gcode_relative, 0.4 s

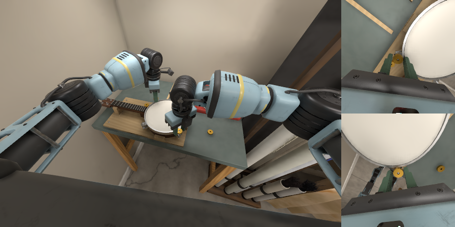R 447 13 75, 0 1 -100, 67 -74 -1, 32. L 640 157 75, -1 0 -100, -97 -25 1, 31. Base. Camera 164 11 502, 65 9 -75, 14 -99 0

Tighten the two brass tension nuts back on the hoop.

T1 G91 G1 X0.0 Y0.0 Z-0.4 A0.1 B0.0 C-11.0 S19.6
T2 G91 G1 X-0.7 Y0.1 Z-0.6 A0.0 B0.0 C-11.1 S19.5
